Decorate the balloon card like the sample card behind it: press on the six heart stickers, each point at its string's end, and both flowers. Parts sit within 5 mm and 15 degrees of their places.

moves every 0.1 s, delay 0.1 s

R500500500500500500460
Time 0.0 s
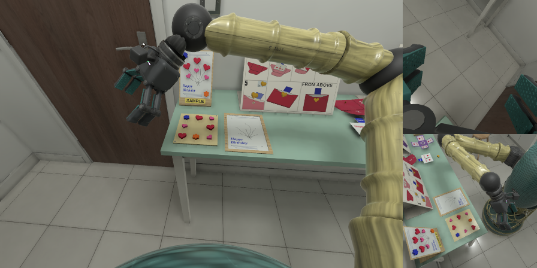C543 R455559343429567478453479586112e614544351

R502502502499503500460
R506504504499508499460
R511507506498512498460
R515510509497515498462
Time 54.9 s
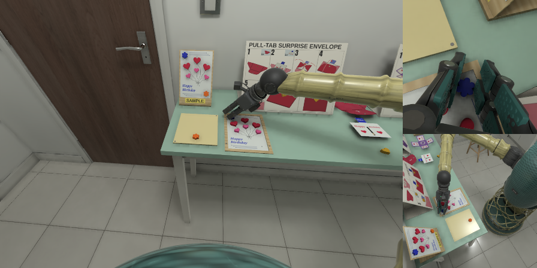C543 R533610407454580539564500577025e658550316

R499501500
R499503500
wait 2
R500501500
R500500500500500500510
R500500500500500500507
hold
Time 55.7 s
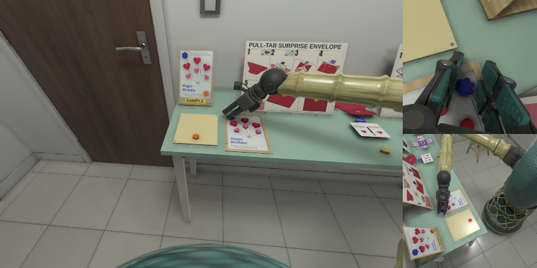C543 R533610407454580539564500577034e658550316

hold
R499499500
R499493500
R498487498500500500504
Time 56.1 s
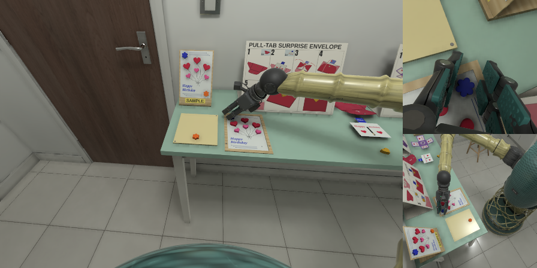C543 R533610407454580539564500577032e658550316

R491484492
R482484485499499499500e494492505
R471486478499498498500e490490510
R463489471499498498500
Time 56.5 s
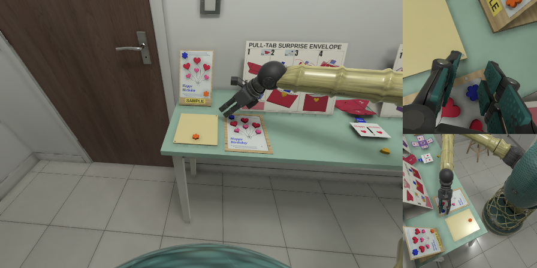C543 R528603403454580538563500577036e657547316

R460491468499498499500
R458494466499498499500
R458498466499497499500
R458500466498497499500
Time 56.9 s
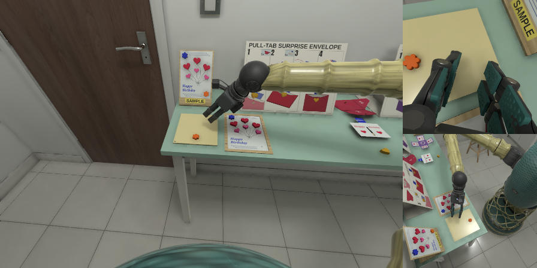C543 R510600388455582536561499579036e649540323

R464502471498498498500
R471504476499498498500e478492517
R480506484499498499500
R488506490
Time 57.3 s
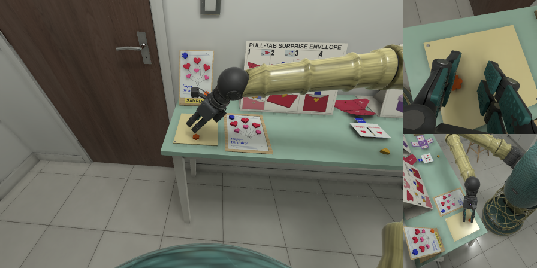C543 R495602376456584532558499581036e638534331

R494503495
hold
hold
hold
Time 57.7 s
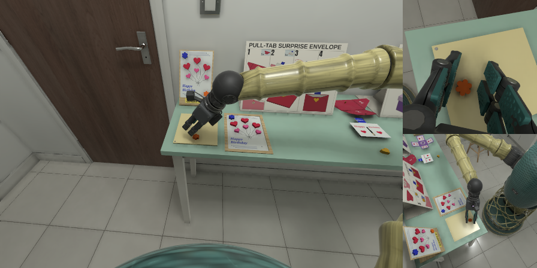C543 R493603375456584532558500582036e635533333

R500510500500499500500
R500519500
R500516500
R500508499
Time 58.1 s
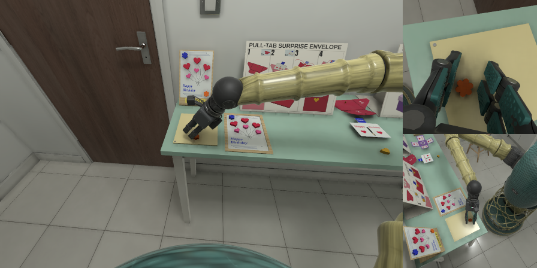C543 R493608375455584531557500582036e635535334

hold
hold
R500500500500500500485
hold
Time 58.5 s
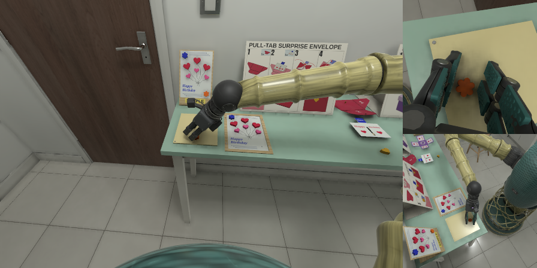C543 R493609375455584531557500582036e635536335

hold
hold
R499499500
R499494500500500500495
R501489500
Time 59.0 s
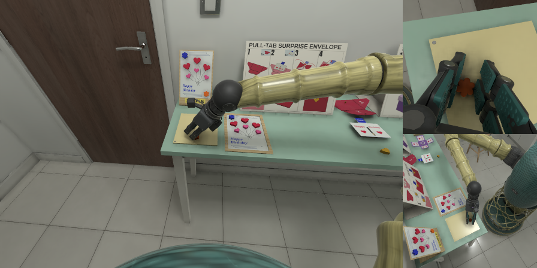C543 R493609375455584531557500582025e635536335

R511487498
R523486496500501500500
R536488493500502500500
R545490492500502500500e541512463
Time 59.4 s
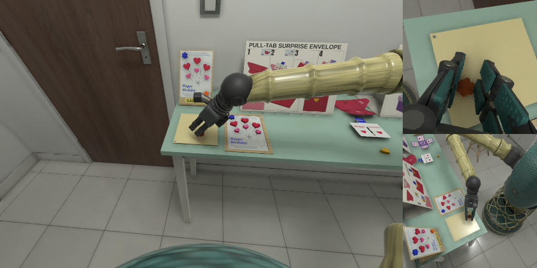C543 R500603373455583532558500582024e640535330

R550492491499502500500e543517458
R552495491e542519455
R553497491500502499500e540522453
R552499491500502499500
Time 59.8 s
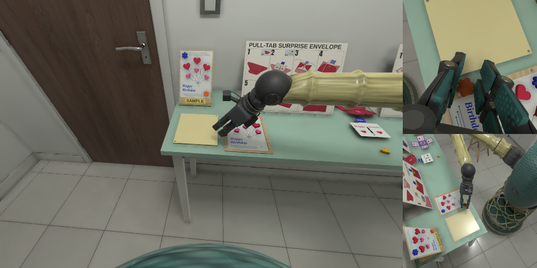C543 R520600370456583533560500580024e659541311

R553502491500502499500
R551503491
R545505492499502499500
R536507494499502499500
